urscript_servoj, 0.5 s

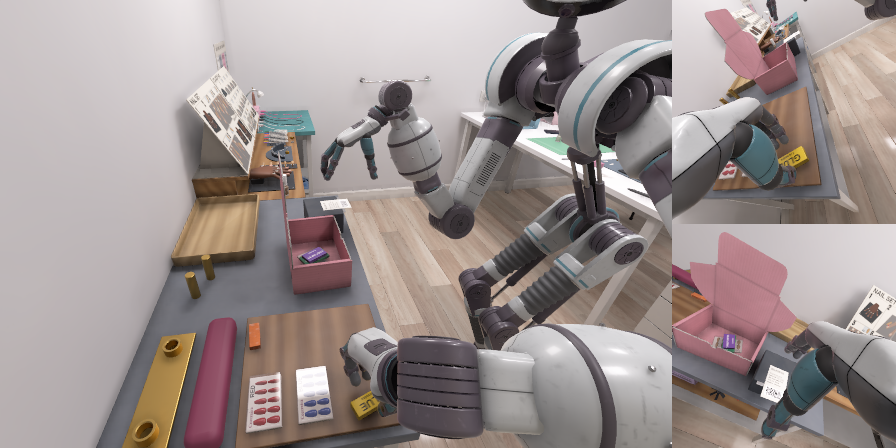R joints 49 -16 -6 134 -9 -115 -5, 612 -63 982, 5 11 -99, 99 10 6, 119, tips 21 -14 152, 30 130 154, 6 130 155. L joints 37 65 -4 92 100 -77 -62, 619 526 847, 1 -4 -100, -44 90 -4, 42, tips 22 -27 153, 30 -89 155, 6 -89 155. Torso joints 426. Base. Camera 696 833 1375, -4 -84 -54, -100 4 0
servoj([0.8511, -0.2814, -0.0987, 2.3436, -0.1593, -2.0104, -0.0820]) # right
rq_move(0) # right
set_thumb([0.021, -0.014, 0.152]) # right
set_index([0.030, 0.130, 0.154]) # right
set_middle([0.006, 0.130, 0.155]) # right
servoj([0.6532, 1.1342, -0.0745, 1.6077, 1.7475, -1.3449, -1.0899]) # left
rq_move(165) # left
set_thumb([0.022, -0.027, 0.153]) # left
set_index([0.030, -0.089, 0.155]) # left
set_middle([0.006, -0.089, 0.155]) # left
set_torso([0.426])
set_base([0.000, 0.000, 0.0000])

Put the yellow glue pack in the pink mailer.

servoj([0.6472, 1.1333, -0.0773, 1.6138, 1.7332, -1.3323, -1.0804]) # left
rq_move(166) # left
set_middle([0.006, -0.090, 0.155]) # left
set_base([0.000, 0.000, -0.0002])
